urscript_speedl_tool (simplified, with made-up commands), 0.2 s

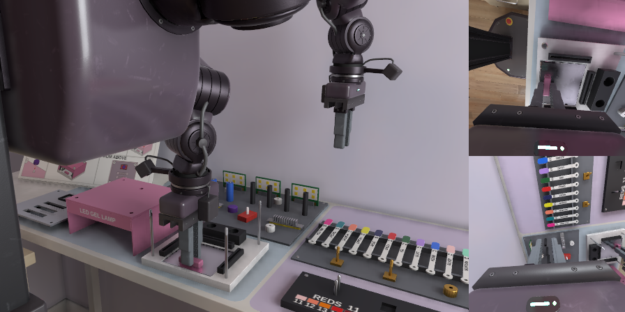R 222 187 800, 0 100 0, -55 0 -84, 18. L -72 347 618, -1 100 1, 46 0 89, 13. Base. Camera 375, 0 27 96, 100 -1 0

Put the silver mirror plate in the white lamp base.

right: speedl(in_tool([0.000, 0.000, 0.000, 0.00, 0.00, 0.00]), a=5)
right: rq_move(213)
left: speedl(in_tool([-0.001, -0.010, 0.000, 0.00, 0.00, 0.00]), a=5)
left: rq_move(255)
set_base([0.000, 0.000, 0.00])
